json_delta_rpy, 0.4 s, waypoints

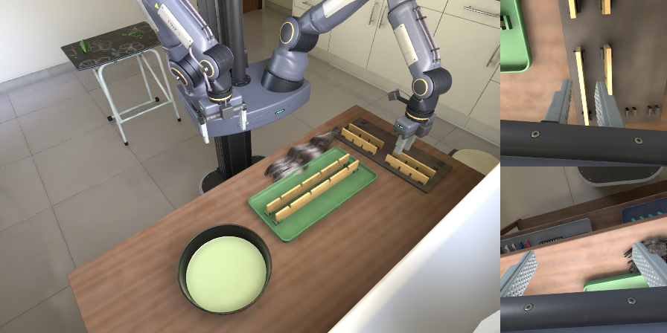R 279 -200 163, 0 0 -100, 0 100 0, 110. L 546 274 91, 0 0 -100, -1 100 0, 26. Base. Camera 946 -443 748, -62 30 -72, 47 88 -4

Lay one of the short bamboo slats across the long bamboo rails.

{"right": {"position": {"x": 0.3, "y": -0.2, "z": 0.4}, "rotation": {"roll": 0.0, "pitch": -0.1, "yaw": 0.0}}, "left": {"position": {"x": 4.5, "y": 39.2, "z": 1.0}, "rotation": {"roll": 0.4, "pitch": 0.0, "yaw": 11.2}}, "base": {"forward": 0.4, "left": -0.2, "turn_left": 0.0}}
